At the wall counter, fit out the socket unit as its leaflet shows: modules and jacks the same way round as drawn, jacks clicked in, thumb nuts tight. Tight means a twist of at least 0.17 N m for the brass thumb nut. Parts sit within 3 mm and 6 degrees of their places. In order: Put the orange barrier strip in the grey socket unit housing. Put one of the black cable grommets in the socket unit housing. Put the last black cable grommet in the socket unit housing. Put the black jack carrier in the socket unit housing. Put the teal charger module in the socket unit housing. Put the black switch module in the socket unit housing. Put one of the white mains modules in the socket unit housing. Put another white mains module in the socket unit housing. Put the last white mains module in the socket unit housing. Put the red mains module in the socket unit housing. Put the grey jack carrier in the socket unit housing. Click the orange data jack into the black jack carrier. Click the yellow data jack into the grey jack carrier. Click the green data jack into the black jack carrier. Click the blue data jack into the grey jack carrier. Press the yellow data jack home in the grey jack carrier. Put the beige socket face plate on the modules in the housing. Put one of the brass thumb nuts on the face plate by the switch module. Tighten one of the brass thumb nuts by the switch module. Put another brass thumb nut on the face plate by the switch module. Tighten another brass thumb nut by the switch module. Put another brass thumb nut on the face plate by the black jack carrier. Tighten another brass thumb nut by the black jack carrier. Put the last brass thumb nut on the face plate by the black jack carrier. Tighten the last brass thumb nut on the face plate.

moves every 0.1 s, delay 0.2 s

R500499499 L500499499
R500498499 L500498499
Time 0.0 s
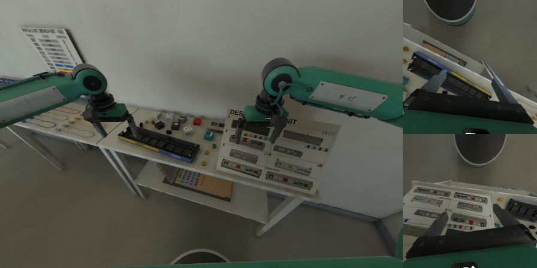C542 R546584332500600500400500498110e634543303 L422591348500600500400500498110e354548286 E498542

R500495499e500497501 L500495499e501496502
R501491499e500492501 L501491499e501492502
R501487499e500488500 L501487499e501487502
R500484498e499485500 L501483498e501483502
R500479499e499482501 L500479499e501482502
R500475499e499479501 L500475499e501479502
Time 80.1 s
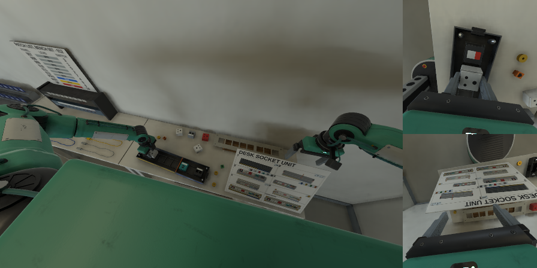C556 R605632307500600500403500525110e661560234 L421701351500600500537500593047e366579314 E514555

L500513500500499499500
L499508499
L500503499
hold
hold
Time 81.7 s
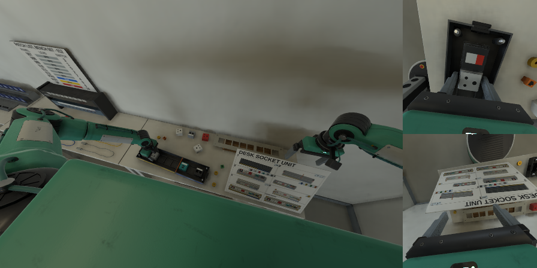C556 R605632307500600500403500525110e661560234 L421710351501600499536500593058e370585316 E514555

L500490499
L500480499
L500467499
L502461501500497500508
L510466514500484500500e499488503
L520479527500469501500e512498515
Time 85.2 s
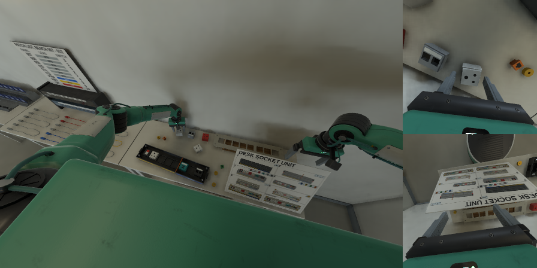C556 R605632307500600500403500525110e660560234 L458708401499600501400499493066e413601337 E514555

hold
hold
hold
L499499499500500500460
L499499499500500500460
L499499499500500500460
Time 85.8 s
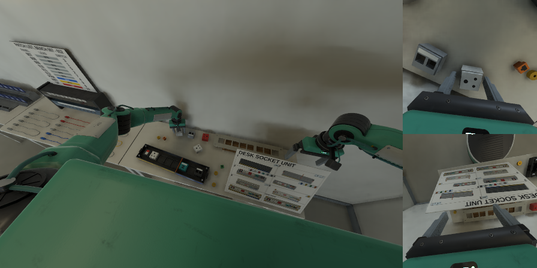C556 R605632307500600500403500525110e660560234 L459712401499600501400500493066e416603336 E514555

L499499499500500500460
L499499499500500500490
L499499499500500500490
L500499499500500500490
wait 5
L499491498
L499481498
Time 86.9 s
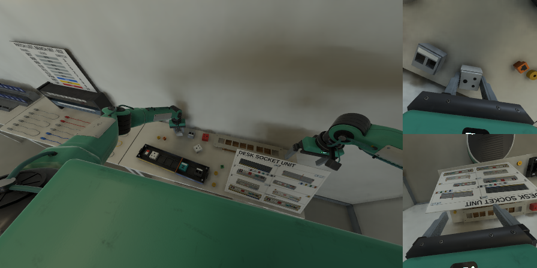C556 R605632307500600500403500525110e660560234 L459712401499600501400499493047e416603336 E514555

L498464500
L498454497500499499500
L492455485500491499500e467473500
L486464469499483500500
L479480455499475500500
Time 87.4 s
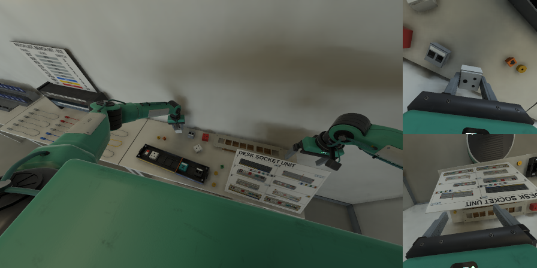C556 R605632307500600500403500525110e660560233 L458699400500600501400500493047e408596337 E514555

L476495448499470500500
L474503445499468499500e461496476
L475503445499468499500e463494475
L474503444499468500500
L475503445499469500500
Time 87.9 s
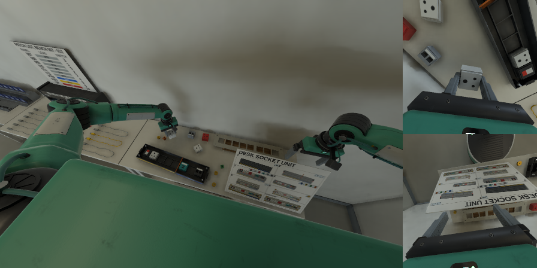C556 R605632307500600500403500525110e661560234 L448690379500600501413500450047e385588329 E514555

L477502449499470500500
L479503455500474500500
L485506467500481500500
L491510480500488499500
L497513490499494499500e501503500
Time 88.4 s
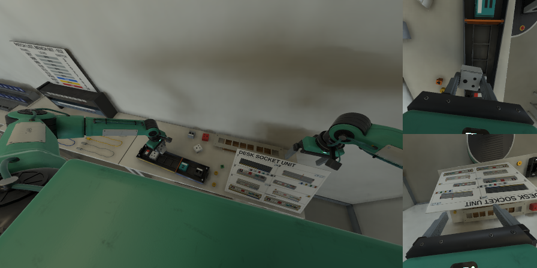C556 R605632307500600500403500525110e661560234 L435692352500600500453500412047e368585314 E514555

L498513495
L500510498500499500500
L499508498
hold
hold
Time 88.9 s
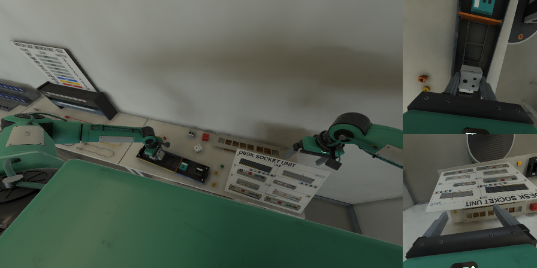C556 R605632307500600500403500525110e660560234 L433698346500600499463500407047e367587312 E514555

L500499499
hold
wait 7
L500506499
L500513499500500501500
L499518499
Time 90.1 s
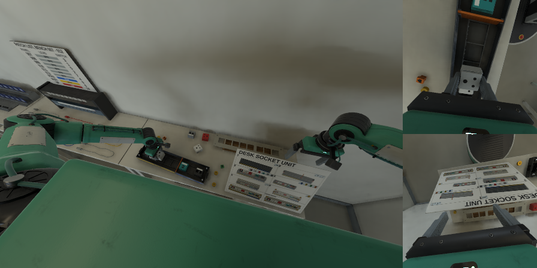C556 R605632307500600500403500525110e661560234 L433699346500600500464500407047e367587312 E514555

L500517499501501501500
L500513499
L500508498
hold
hold
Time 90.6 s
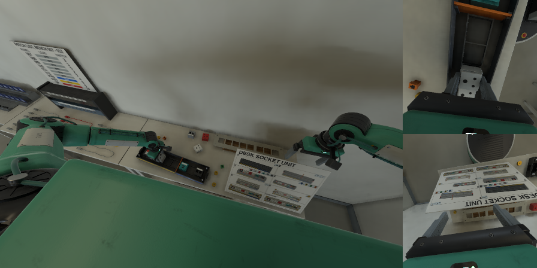C556 R605632307500600500403500525110e661560234 L433707346499600500463500407047e370592313 E514555

hold
L500502499
L500504499
L500504499
L499503499
hold
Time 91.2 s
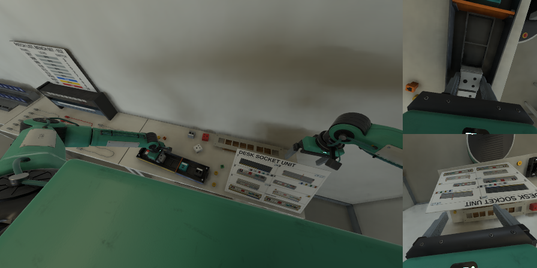C556 R605632307500600500403500525110e661560234 L433709346499600500463500407047e371593313 E514555

L500500499500500500511
hold
hold
hold
hold
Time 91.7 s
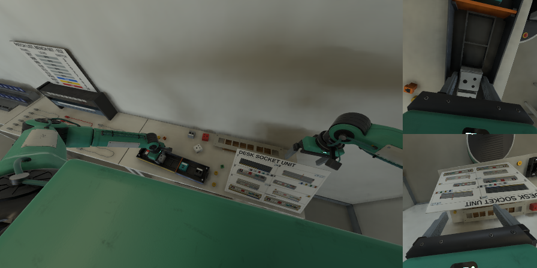C556 R605632307500600500403500525110e661560234 L433710346499600500463500407058e371594313 E514555

hold
L499491499
L499482500
L500469500e491482499
L504462500500501500508e491480500
L519467505500506500500e502489508
L538479511500512500500e518502520
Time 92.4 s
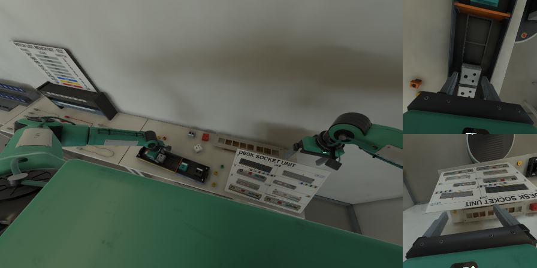C556 R605632307500600500403500525110e661560234 L433703346499600500463500407058e369590312 E514555

L552490517500516500500
L557498519499518500500
L557502518499518500500
L556502518500518500500e548513530
L556502517501518499500e550511528
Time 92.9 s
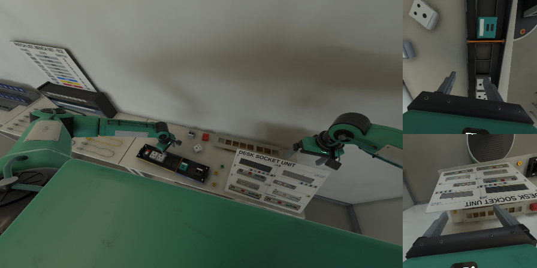C556 R605632307500600500403500525110e660560234 L453694353499600500444500417066e379591322 E514555

L556502518501518499500e551510524
L555503517500518500500e553510521
L551504516500517500500e551510517
L536512511500512500500e540511509
L520518506501507499500e527512503
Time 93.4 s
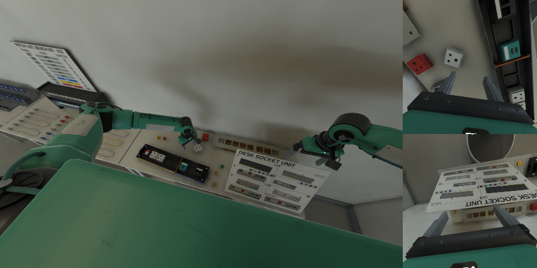C556 R605632307500600500403500525110e660560234 L483696362499600500420499441066e405597336 E514555

L507516502
L500510500
L498504499
L499501499500500500500
hold
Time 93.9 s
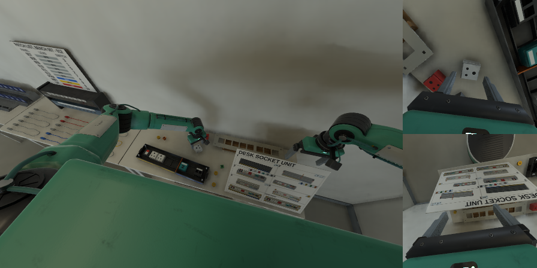C556 R605632307500600500403500525110e660560234 L494703366500600500413500451066e417602338 E514555

hold
hold
hold
L498499499
L498499499
hold
